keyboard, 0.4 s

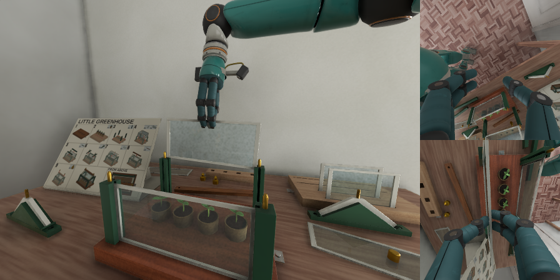R -2 4 350, -9 99 -10, -28 -12 -95, 0, tips 0 -7 144, 12 7 146, -12 7 146. L -314 -64 4, 0 100 -1, -60 0 80, 45, tips 0 32 146, 12 -31 147, -12 -31 147. Base. Head -22 8. Camera 248, 0 14 99, 100 0 0

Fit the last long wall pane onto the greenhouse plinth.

R> a4 f5 w1 k1 l2
